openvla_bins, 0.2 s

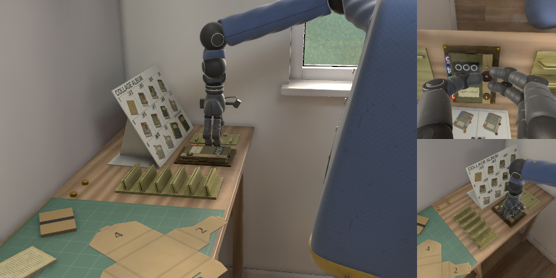R 24 14 1636, 2 93 36, -22 35 -91, 10, tips 0 -19 159, 15 15 160, -15 13 160. Base. Camera 654, -2 -94 -35

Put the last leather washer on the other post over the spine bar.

128 133 127 128 122 127 0 128 128 128 128 128 128 128 128 128 128 128 128
